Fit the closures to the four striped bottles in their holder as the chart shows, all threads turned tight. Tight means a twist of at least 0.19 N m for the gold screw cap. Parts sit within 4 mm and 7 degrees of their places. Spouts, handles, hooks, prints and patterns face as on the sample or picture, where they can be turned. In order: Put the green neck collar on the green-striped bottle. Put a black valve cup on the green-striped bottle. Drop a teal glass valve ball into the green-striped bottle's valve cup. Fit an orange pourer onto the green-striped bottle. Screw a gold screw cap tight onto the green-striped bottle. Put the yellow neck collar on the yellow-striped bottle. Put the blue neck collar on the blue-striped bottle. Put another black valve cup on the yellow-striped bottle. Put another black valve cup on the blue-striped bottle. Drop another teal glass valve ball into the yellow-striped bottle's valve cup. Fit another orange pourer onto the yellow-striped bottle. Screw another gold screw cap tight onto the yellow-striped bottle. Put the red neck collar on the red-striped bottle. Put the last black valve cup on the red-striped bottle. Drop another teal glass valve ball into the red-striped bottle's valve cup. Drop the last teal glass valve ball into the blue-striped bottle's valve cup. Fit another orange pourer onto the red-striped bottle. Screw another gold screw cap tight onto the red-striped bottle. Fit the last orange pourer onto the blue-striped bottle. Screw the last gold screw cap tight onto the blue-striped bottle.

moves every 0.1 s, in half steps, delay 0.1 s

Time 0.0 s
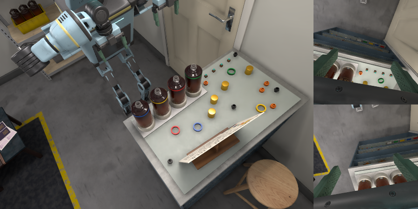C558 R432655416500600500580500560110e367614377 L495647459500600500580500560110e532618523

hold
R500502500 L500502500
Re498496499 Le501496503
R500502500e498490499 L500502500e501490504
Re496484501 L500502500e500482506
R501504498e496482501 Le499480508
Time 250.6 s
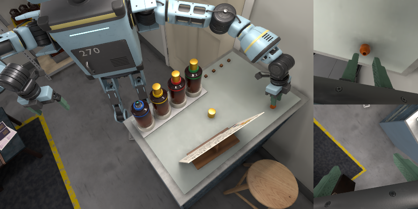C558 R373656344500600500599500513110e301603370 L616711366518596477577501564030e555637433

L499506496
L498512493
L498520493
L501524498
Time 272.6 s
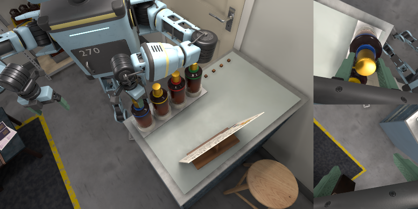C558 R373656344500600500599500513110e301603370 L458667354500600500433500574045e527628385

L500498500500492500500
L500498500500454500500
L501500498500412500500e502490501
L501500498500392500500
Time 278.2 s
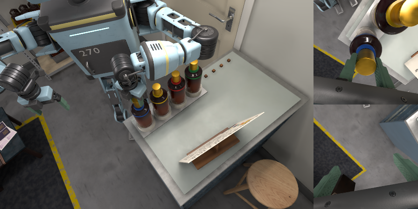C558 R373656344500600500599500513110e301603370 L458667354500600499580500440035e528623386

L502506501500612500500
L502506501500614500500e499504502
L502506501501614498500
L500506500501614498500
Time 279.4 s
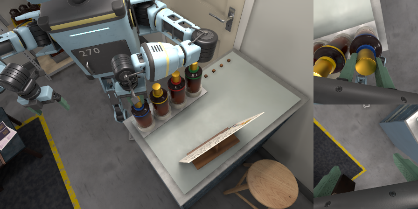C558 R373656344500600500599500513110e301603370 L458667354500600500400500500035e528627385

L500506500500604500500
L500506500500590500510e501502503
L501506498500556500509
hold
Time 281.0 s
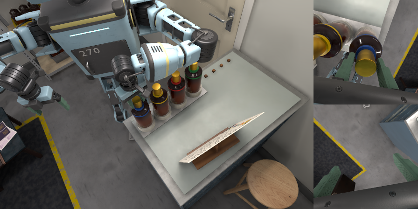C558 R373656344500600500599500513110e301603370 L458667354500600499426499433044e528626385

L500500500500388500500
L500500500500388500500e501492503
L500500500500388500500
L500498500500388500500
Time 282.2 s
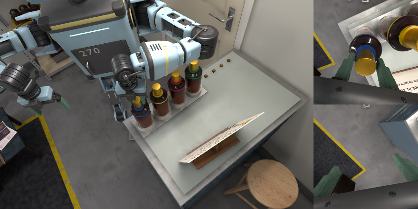C558 R373656344500600500599500513110e301603370 L458667354500600499600500509044e528622386

L500502500500388500500
L500500500500386500500e502490501
L500498500499388502500
L500498500499396502500
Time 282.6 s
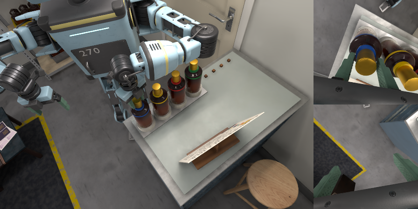C558 R373656344500600500599500513110e301603370 L458667354500600500560500580044e528621386

L500500500500428500500
L500500500500464500500
L500500500500488500500
hold
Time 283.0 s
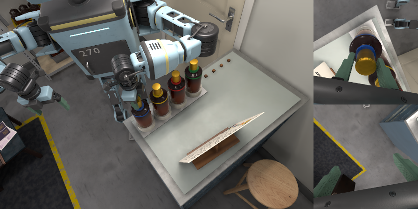C558 R373656344500600500599500513110e301603370 L458667354500600499509501600044e528620386

hold
L500500500500500500460
L500500500500500500460
L500500500500500500460
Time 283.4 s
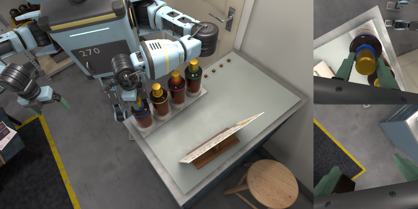C558 R373656344500600500599500513110e301603370 L458667354500600499508501600044e528620386

L500500500500500500490
L500500500500500500490
L500500500500500500490
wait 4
L500504500500516500500
L500506500500536500500
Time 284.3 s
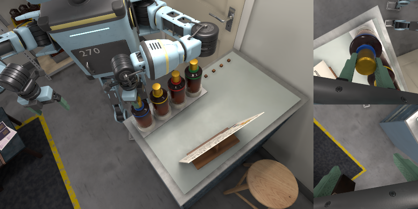C558 R373656344500600500599500513110e301603370 L458667354500600499509501600035e529620386

L500508500500568500500e500502500
L500508500500596500500e500502500
L500508500500610500500e500506500
L500508500500612500500
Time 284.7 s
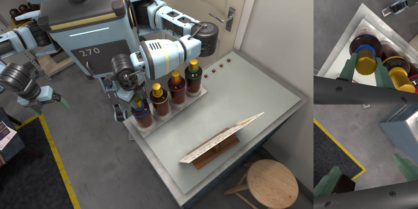C558 R373656344500600500599500513110e301603370 L458667354500600499560501580035e528620386

L500508500500614500500
L500508500500614500500
L500508500500616500500
L500508500500614500500e500504500
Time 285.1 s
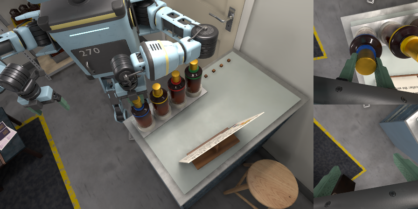C558 R373656344500600500599500513110e301603370 L458667354500600499600500508035e528622386

L500508500500612500500
L502508501500612500500
L502508501500614500500
L500508500500616500500
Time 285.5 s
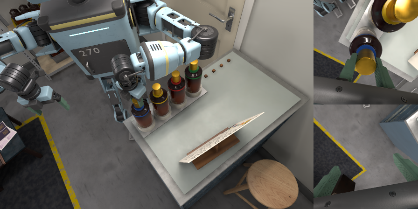C558 R373656344500600500599500513110e301603370 L458667354500600499574500432035e528623386

L500508500500614500500e501504498
L502508501500614500500e502502501
L502508501500614500500e502506501
L502508501500614500500e500508500
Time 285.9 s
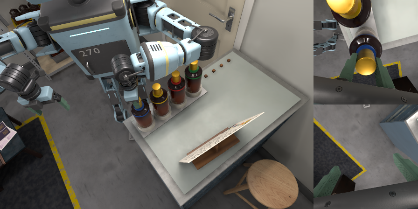C558 R373656344500600500599500513110e301603369 L458667354500600499499499400035e528624385

L502508501500614500500e500508500
L500508500500612500500e500508500
L501508498500614500500e500508500
L501508498500614500500e500508500
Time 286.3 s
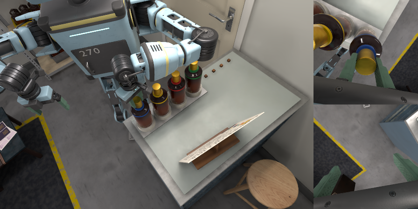C558 R373656344500600500599500513110e301603370 L458667354500600499425499434035e528625385

L502508501500614500500
L500508500500612500500
L501508498500614500500
L501508498500612500500
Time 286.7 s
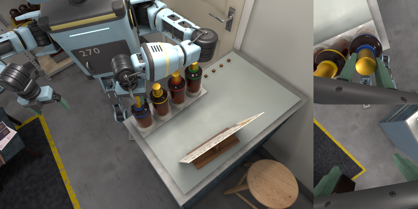C558 R373656344500600500599500513110e301603370 L458667354500600499401500511035e528626385

L500508500500606500500e500502500
L500508500500590500510
L500508500500556500500
hold
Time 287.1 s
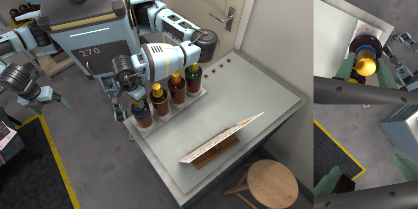C558 R373656344500600501599500513110e301603369 L458668354500600500431500573045e528627385

L500498500
L500498500500492500500
L500500500500454500500
L501500498500412500500
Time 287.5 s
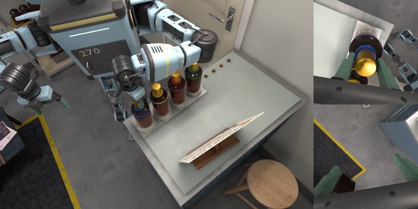C558 R373656344500600500599500513110e301603370 L458668354500600499430500571045e528628385

L500500500500392500500
L500500500500390500500e500492500
L500500500500388500500
L500498500500388500500
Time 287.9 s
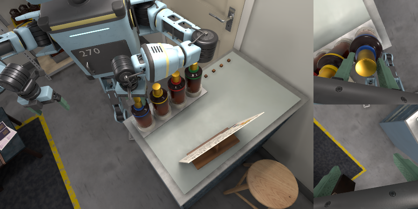C558 R373656344500600500599500513110e301603370 L458668354500600499400500500045e528627385

L500500500500388500500
L500500500500388500500e499492502
L500500500500388500500
L500498500500388500500
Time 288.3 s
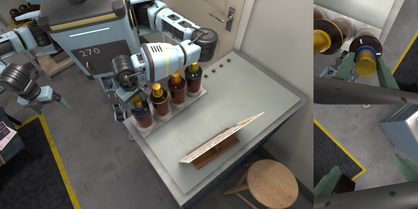C558 R373656344500600500599500513110e301603370 L458668354500600499433499426045e528626385

L500502500502388501500
L500500500500386500500e502492501
L500498500500390500500
L500498500500390500500
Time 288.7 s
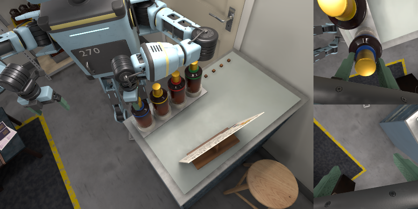C558 R373656344500600500599500513110e301603370 L458668354500600499510499401045e528625386

L500500500500392500500
L500500500500402500500e502492501
L500500500500440500500
L500500500500476500500
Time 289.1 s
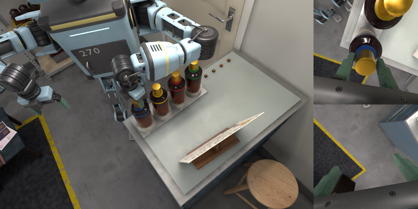C558 R373656344500600500599500513110e301603370 L458668354500600499574500433045e528624386

hold
L500500500500500500460
L500500500500500500460
L500500500500500500460
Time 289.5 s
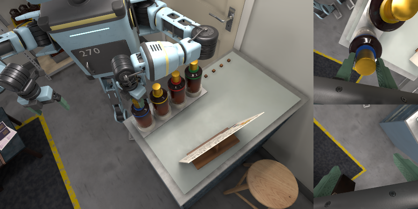C558 R373656344500600500599500513110e301603370 L458667354500600499578500437037e528623386

L500500500500502500490
L500500500500502500490
L500500500500500500490
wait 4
L500508500500506500500
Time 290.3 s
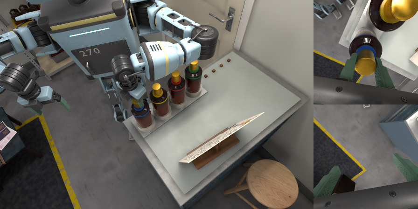C558 R373656344500600500599500513110e301603370 L458667354500600499577500436035e528623386

L500514500500518500500
L500516500500554500500
L500516500500592500500
L500516500500610500500
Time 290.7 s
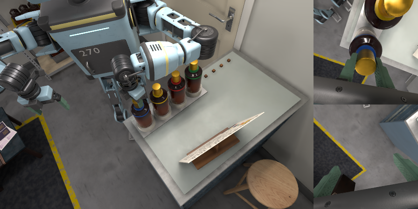C558 R373656344500600500599500513110e301603370 L458668354500600499564499424035e528624386

L500516500500614500500e502508501
L500516500500614500500e502506501
L500516500500614500500e502508501
L500516500500614500500e502512501
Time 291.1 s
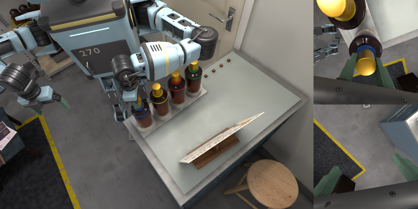C558 R373656344500600501599500513110e301603369 L458668354500600499498499400035e528625386

R501500498 L501500498500496500500
hold
hold
hold
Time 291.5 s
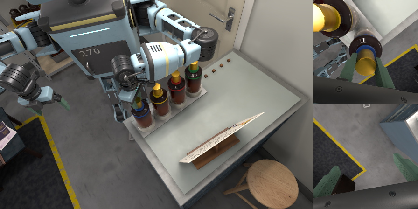C558 R373657344500600501599500513110e301603369 L458668354500600499469499405035e528625385

hold
L500510500
L500518500
L502520501500508500500
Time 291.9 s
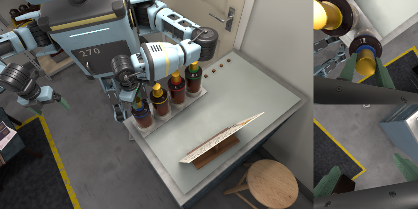C558 R373656344500600500599500513110e301603370 L458668354500600499470499405035e528625385

L502520501500516500500
L502522501500518500500
L502522501500514500500
L502522501500510500500
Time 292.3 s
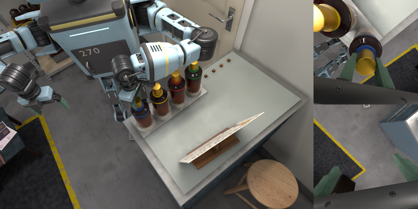C558 R373657344500600500599500513110e301603369 L458668354500600499464499407035e528625385

hold
hold
L503512499
L503506499500506500512
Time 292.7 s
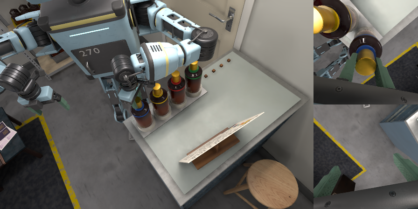C558 R373657344500600500599500513110e301603369 L458668354500600499462499408035e528625385

L501504498500504500500
hold
L500504500
hold
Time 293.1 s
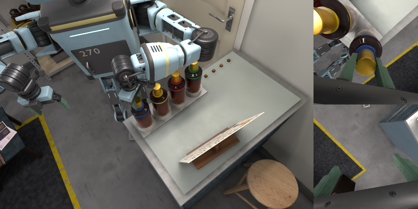C558 R373656344500600500599500513110e301603369 L458668354500600499460499408035e528626385

hold
hold
hold
L500498500
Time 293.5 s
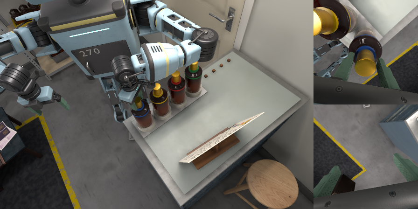C558 R373656344500600500599500513110e301603369 L458668354500600499460499408047e528626385

L500488500
L500476500
R500502500 L500464500
L500452500500500500523e496470499
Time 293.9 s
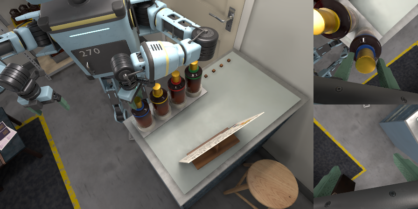C558 R373656344500600500599500513110e301603369 L458665354500600499460499409047e528624385

L499432497e494454500
L498420499e492436504
L500424500e492438506
L500440500e494450506
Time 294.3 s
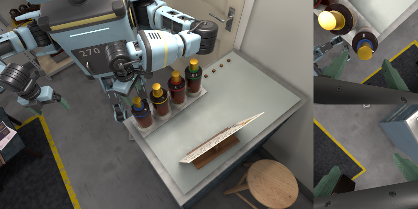C558 R373656344500600500599500513110e301603370 L458651354500600499460499409070e527615386

L501466498e496470505
hold
hold
L500502500
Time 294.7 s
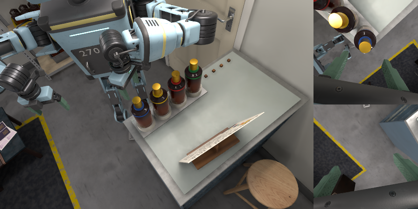C558 R373656344500600500599500513110e301603370 L458643354500600499460499409070e526607387

hold
hold
hold
hold
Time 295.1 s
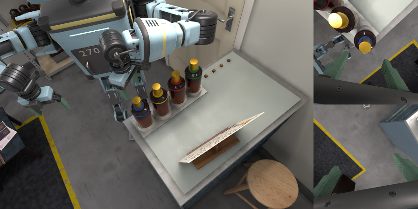C558 R373656344500600500599500513110e301603370 L458643354500600499460499409070e526608387

hold
hold
hold
hold
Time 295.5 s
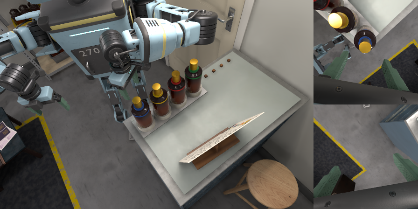C558 R373656344500600500599500513110e301603370 L458643354500600499460499409070e526608387

done
